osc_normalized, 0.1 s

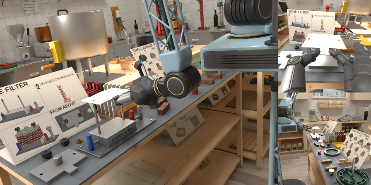R 437 351 186, 95 -14 -29, -15 -99 0, 25, tips 0 -26 175, 30 99 175, 0 23 178, -30 100 175. Base. Camera -110 1036 472, 54 -79 -30, -84 -52 -13

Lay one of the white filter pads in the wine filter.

[0.000, 0.002, -0.030, 0.000, 0.000, 0.000, 0.86, 0.000, 0.000, 0.000, 0.000, 0.000, 0.000, 0.000, 0.000, 0.000, 0.000, 0.000, 0.000, 0.000, 0.000, 0.000]
